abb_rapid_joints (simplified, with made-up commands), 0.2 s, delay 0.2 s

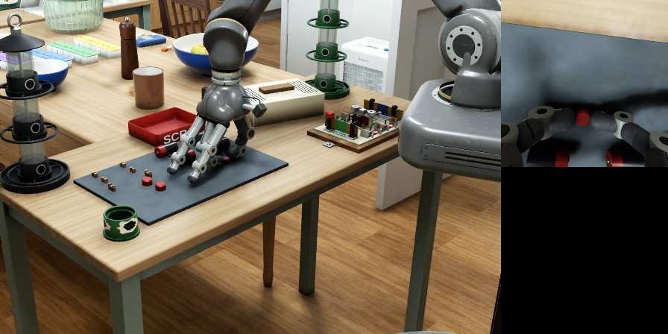R joints 23 40 27 115 -38 36 -56, 550 6 773, 1 4 -100, 34 94 4, 15, tips 0 -22 157, 30 123 159, 0 16 159, -30 122 159. Torso joints 702. Base. Camera -20 1280 1403, 34 -84 -42, -93 -37 1
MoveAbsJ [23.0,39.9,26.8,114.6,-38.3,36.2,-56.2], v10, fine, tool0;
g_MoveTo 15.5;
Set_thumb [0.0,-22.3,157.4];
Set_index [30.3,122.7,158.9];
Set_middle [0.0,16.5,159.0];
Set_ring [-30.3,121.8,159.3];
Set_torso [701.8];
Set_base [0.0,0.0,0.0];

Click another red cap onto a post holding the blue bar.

MoveAbsJ [25.2,36.9,28.6,115.4,-37.0,38.8,-58.5], v150, fine, tool0;
g_MoveTo 0.5;
Set_thumb [0.0,-12.8,154.0];
Set_index [30.3,109.4,169.3];
Set_middle [0.0,4.6,152.7];
Set_ring [-30.3,109.2,169.0];
